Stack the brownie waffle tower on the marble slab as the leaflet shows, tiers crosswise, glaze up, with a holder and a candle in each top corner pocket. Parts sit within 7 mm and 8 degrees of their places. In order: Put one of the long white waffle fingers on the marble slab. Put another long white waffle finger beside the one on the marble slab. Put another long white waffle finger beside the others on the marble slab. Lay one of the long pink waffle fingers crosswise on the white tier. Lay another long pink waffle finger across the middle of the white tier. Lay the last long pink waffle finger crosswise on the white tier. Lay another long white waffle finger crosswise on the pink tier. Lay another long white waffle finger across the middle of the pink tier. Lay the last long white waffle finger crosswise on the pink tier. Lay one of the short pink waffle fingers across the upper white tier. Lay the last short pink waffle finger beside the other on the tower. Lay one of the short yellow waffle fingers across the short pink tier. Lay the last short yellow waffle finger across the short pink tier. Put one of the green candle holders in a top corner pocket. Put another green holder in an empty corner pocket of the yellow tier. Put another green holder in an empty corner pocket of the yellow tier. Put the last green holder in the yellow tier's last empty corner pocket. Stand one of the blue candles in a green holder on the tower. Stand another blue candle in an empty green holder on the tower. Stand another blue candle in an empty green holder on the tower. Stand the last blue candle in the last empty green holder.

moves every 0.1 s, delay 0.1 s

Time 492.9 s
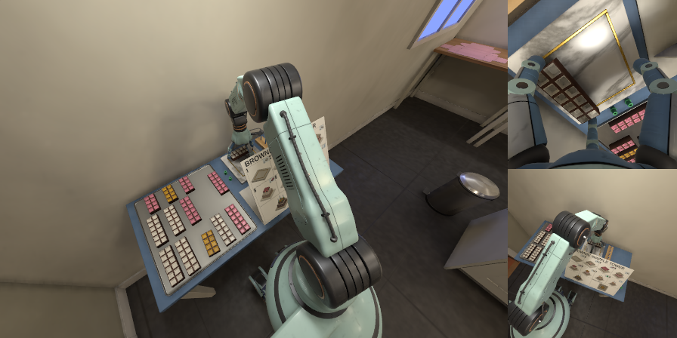C553 R490659392510598485459491409140t500419646i563536647m431540646e510547336

R501506501
R501511501
R501510500
R500506500
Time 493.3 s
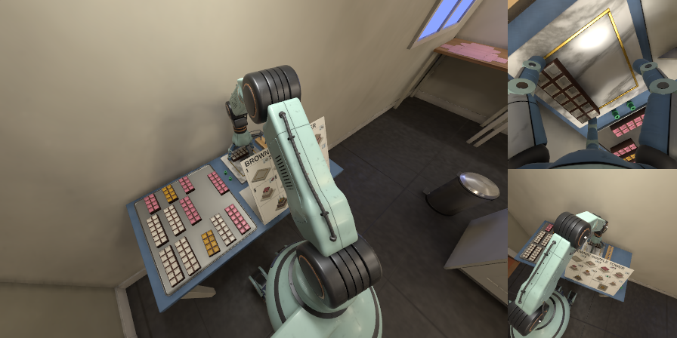C553 R490662392511598485459491409139t500419647i563536647m431540646e509548336

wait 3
Rt500501501m501499501
Rt500501500m500499500
Rt500499500i501501500m499501500
Rt500497499i503502500m497502499
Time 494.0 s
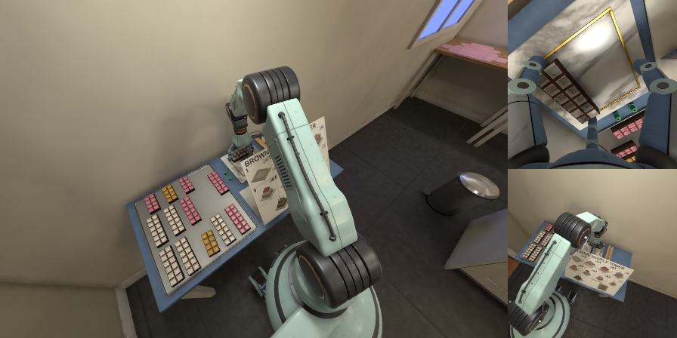C553 R490663392511598485459491409139t500419647i563536647m431540646e509549337

Rt500494498i505503500m495503498
Rt500491495i512506496m493504496
Rt500495497i510506496m495502497
Ri508504496
